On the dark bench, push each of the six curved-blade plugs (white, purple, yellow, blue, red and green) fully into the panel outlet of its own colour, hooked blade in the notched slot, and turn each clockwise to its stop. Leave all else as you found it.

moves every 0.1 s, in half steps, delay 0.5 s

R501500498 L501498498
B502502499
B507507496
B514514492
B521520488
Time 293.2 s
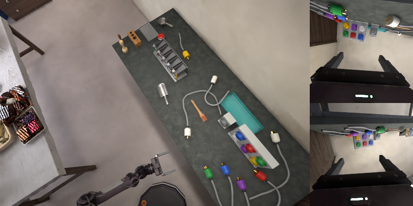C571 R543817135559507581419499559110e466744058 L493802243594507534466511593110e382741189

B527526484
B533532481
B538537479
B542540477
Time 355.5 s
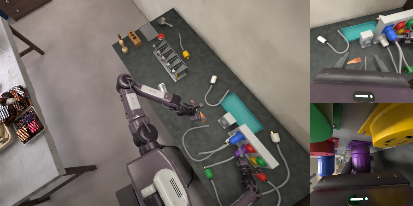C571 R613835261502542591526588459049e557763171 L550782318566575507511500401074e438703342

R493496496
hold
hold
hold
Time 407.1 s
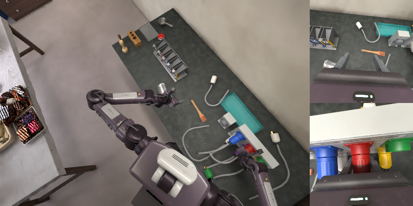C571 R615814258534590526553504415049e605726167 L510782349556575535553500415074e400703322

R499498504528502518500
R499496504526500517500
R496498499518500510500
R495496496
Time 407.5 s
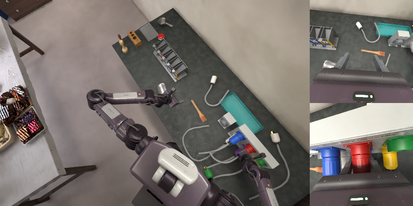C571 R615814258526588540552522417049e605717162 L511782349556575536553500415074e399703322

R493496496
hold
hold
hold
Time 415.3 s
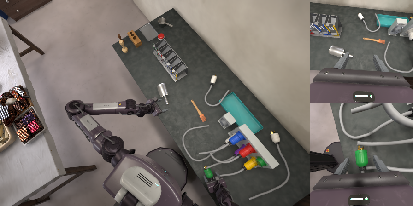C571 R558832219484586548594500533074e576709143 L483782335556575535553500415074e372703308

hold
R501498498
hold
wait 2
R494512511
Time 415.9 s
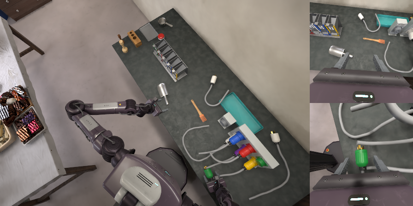C571 R558832219484587547594500533074e576710143 L483782335556575535553500415074e372703308

R491528522
R490540524
R494544519
R494542511
R497536503
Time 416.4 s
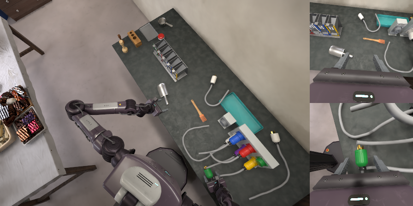C571 R558832219484587547594500533074e576710143 L483782335556575535553500415074e372703308

R497528497
R499520497
R499510497
R498502499
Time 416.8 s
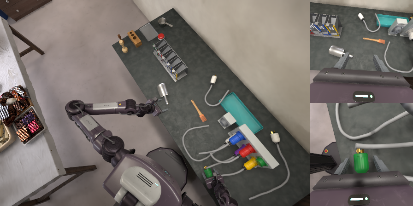C571 R556839223484587547594500533074e573721144 L483782335556575535553500415074e372703308

hold
R499498497500498500460
R499498497500498500460
R500500500500500500460
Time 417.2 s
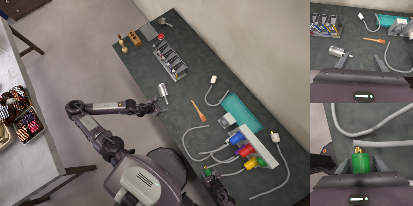C571 R556847224484587547594500533074e571727144 L483782335556575535553500415074e372703308

R500500500
hold
R499498497500500500460
R498498499500500500460
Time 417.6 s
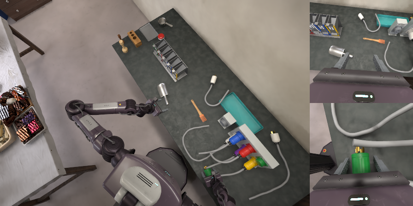C571 R556848224483587547594500533074e571728145 L483782335556575535553500415074e372703308

R500498500500500500490
R500498500500500500490
R500498500500500500490
hold
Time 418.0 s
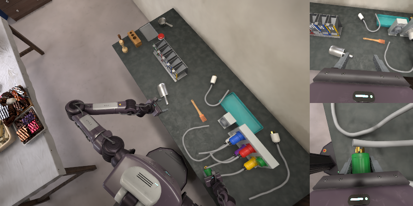C571 R556848224483587547594500533049e571728145 L483782335556575535553500415074e372703308

hold
R499498497
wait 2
R492494485
R486486472
R480470464
R480452464
R485428476500502500500
R493406489
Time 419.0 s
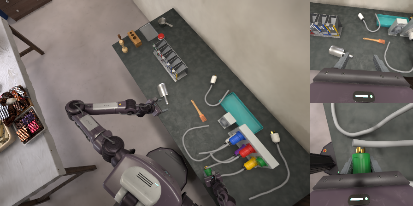C571 R556848224483587547594500533049e571728145 L483782335556575535553500415074e372703308

R497396497500502500500
R498396499501504503500
R498398499501504503500
R503398499499506502500
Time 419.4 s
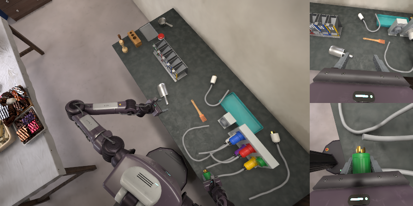C571 R553841218483587547594500533049e573719142 L483782335556575535553500415074e372703308

R510402501499514504500
R518412502500522506500
R525442502501526509500
R532476500501530511500
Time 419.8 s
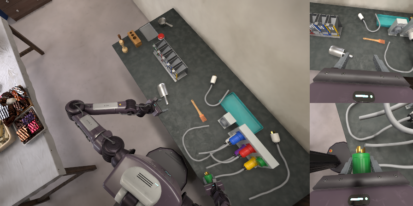C571 R552820216484587547595501531049e578695145 L483782335556575535553500415074e372703308

R537498502501534511500
R542506501501534511500
R542506501501532511500
R542506501501532511500
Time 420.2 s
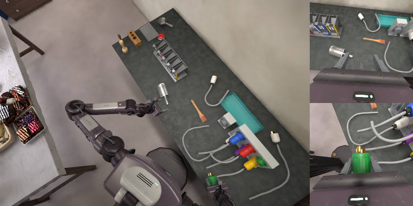C571 R554798217486586549598504521049e575670152 L483782335556575535553500415074e372703308

R543506504501534511500
R544506502501534509500
R546506502503534509500
R546508502503534509500
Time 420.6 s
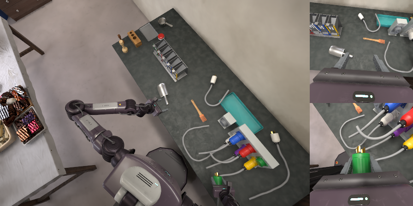C571 R562796217492585552599512496049e573667151 L483782335556575535553500415074e372703308

R544508502503532509500
R544506502505532510500
R542504501505534510500
R539506502506534508500
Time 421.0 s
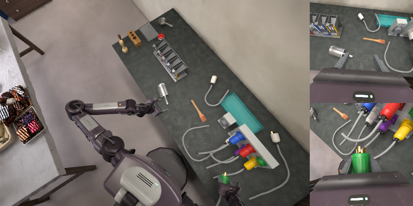C571 R572798218498584554594520471049e574670149 L483782335556575535553500415074e372703308

R537506502506534508500
R541506503506534508500
R549512510506532508500
R561522520506530506500
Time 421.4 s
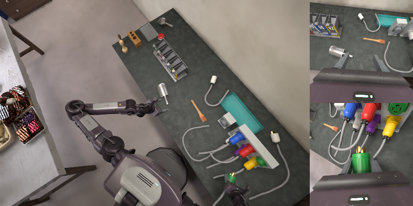C571 R583800219506582557581529450049e574674147 L483782335556575535553500415074e372703308

R568530531505522504500
R568534537503512503500
R560532535501506503500
R551526531500504500500
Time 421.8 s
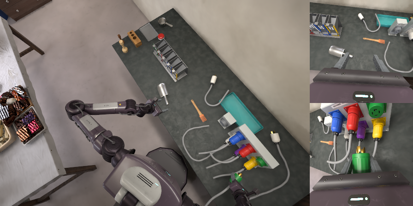C571 R592802219516580558563536432049e574679145 L483782335556575535553500415074e372703308

R542516526
R535508522500502500500
R526502517
R517498512 L496500499
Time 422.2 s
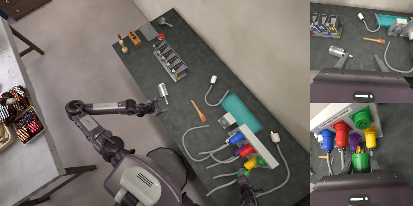C571 R607809226522579558550542424049e577692144 L483782335556575535553500415074e372703308

R509496505
hold
hold
hold
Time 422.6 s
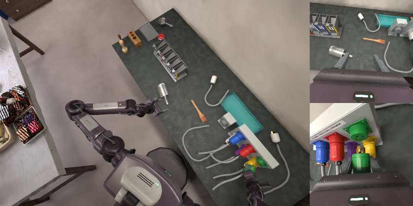C571 R618814232523579557548542423049e578704145 L484782335556575535553500415074e372703308

hold
hold
R496498499
hold
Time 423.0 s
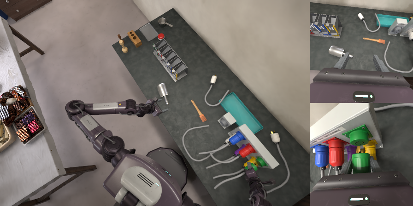C571 R620814234523579557548542423049e578706146 L483782335556575535553500415074e372703308

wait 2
R503496503
R510494508
R510494508
R505496504
R501498503
R502498501
R504496501
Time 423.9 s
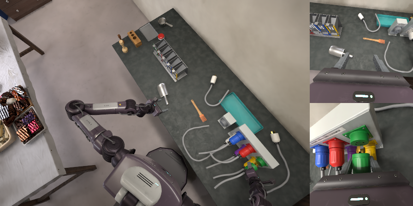C571 R621814235523579557548542423049e578707146 L483782335556575535553500415074e372703308

R503496503
hold
hold
hold
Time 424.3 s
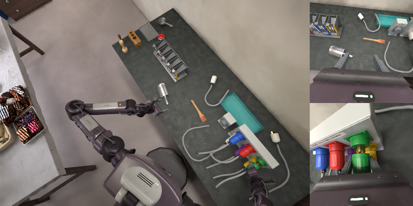C571 R623814236523579557548542423049e578708146 L483782335556575535553500415074e372703308

hold
R506498502
R512496508
R516494509
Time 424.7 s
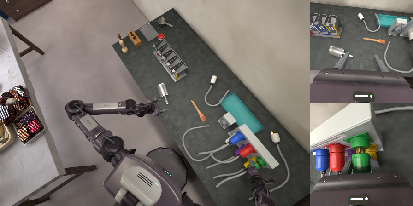C571 R624813236523579557548542423049e578709146 L483782335556575535553500415074e372703308

R518492510503502499500
R522488511
R527486513
R530486516504504495500
R534484518
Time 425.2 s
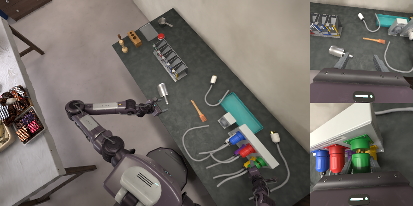C571 R625813237523579557548542423049e578711147 L483782335556575535553500415074e372703308

R532484517504502493500
R525486513
R511490506504502495500
R502494501504502499500
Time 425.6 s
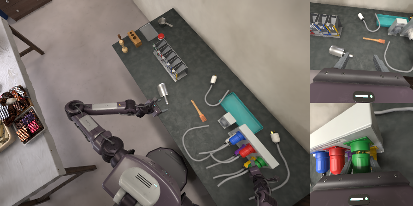C571 R626813238522579557548542423049e578713148 L483782335556575535553500415074e372703308

R497496501511500504500
R497494503522500511500
R497494503527500515500
R496494505529502516500
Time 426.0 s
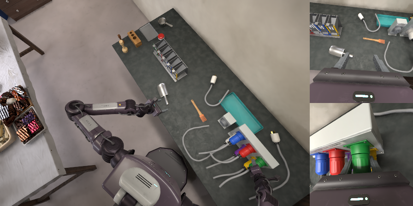C571 R627814238522579557548542423049e578714148 L483782335556575535553500415074e372703308

R497494503529502516500
R497494503529500516500
R497494503528500518500
R497494503526500517500
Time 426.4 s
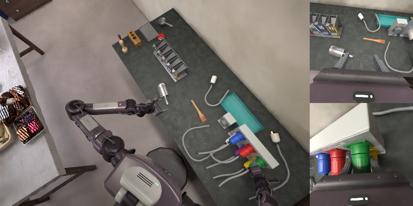C571 R627813239520576562546548426049e578713148 L483782335556575535553500415074e372703308

R494496500516500509500
R492496498
R491496497507500504500
hold
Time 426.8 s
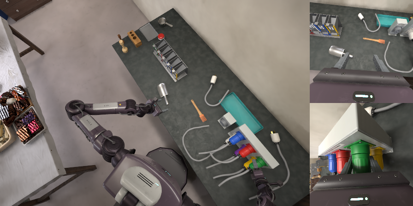C571 R627813239513567573540564435049e578715147 L483782335556575535553500415074e372703308

R491496497507500504500
hold
R491498497507500504525
hold
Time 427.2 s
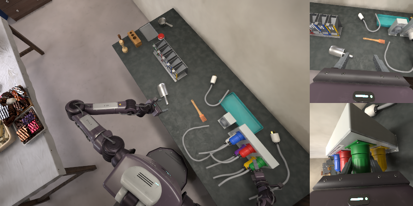C571 R627812240509558581535574443049e577717147 L483782335556575535553500415074e372703308

hold
hold
hold
hold
R498498499
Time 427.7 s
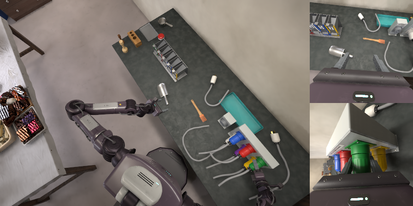C571 R627812240509558581535575443049e577717147 L483782335556575535553500415074e372703307

R499492491
R497484478
R495474465
R494468454
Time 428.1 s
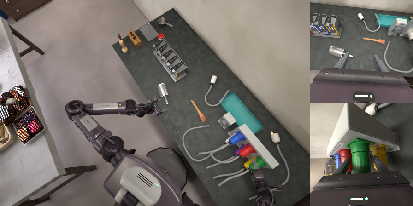C571 R626812239508556583534576445074e577718147 L483782335556575535553500415074e372703308

R493460443
R491450438
R491440438
R493434439500500500536
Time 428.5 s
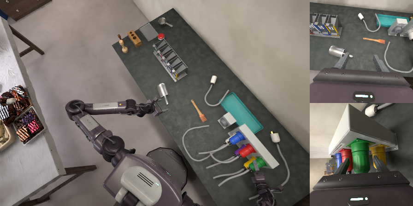C571 R626811237508556583534577445074e577716146 L484782335556575535553500415074e372703308

R494428441
R493426445
R493438456
R495454469
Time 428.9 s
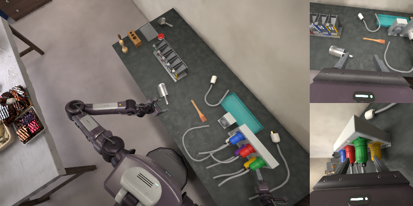C571 R624801223508556583534576445074e578701145 L483782335556575535553500415074e372703308

R496476486
R497492495
hold
hold
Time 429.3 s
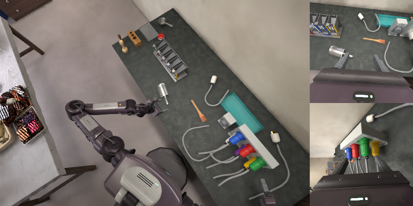C571 R623786211508556582533576445090e577682147 L483782335556575535553500415074e372703308

hold
R498498499
hold
hold
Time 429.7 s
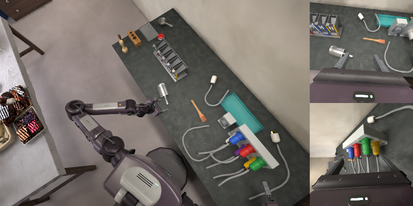C571 R623781208508556582534576445110e576677148 L483782335556575535553500415074e372703308

hold
hold
hold
hold
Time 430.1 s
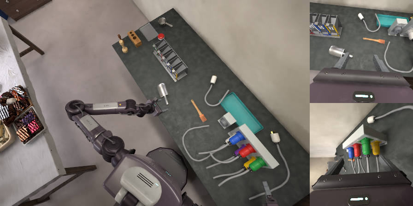C571 R623781208508556583534577445110e576677148 L483782335556575535553500415074e372703308

hold
hold
hold
hold
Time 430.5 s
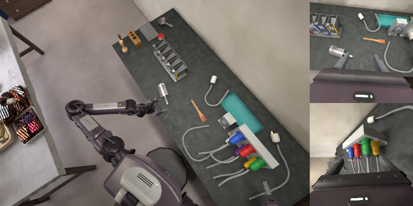C571 R623781208508556583534577445110e576677148 L483782335556575535553500415074e372703308

done
